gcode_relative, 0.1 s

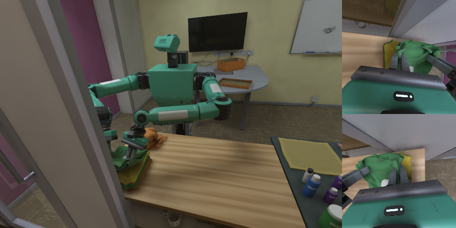R 726 -155 936, 46 25 -85, 12 -97 -22, 8. L 730 -36 940, 46 -24 -85, -12 -97 21, 8. Base. Camera 1184 332 1458, -83 -28 -48, -28 96 -7

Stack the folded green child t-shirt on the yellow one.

T1 G91 G1 X3.8 Y0.1 Z-8.3 A-0.2 B1.6 C0.0 S7.1
T2 G91 G1 X3.9 Y-0.2 Z-8.2 A0.0 B1.7 C0.0 S7.2
